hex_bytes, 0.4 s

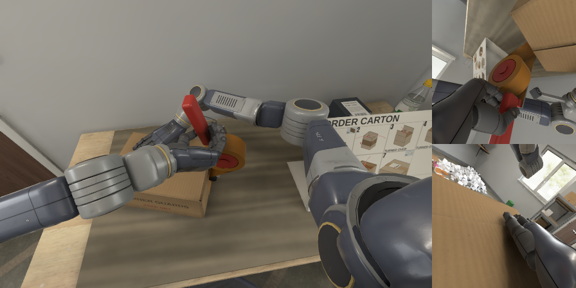R -170 523 368, -25 95 -20, -73 -32 -61, 29, tips 56 104 74, 27 143 97, 4 153 101, -17 145 98, -40 123 85. L -23 312 302, 25 0 97, -75 -63 19, 6, tips 36 -40 121, 21 -69 127, 5 -52 122, -12 -50 119, -27 -55 109. Base. Head -20 50. Camera 625, 0 77 64, 100 0 0

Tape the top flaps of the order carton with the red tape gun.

800800800800800800D8A80080080080080080080E7FE8067EE7FA8038008008008028E97F17FF7F0737FE88008008008008008007FF8217E88007FB80D802803800800800800800800
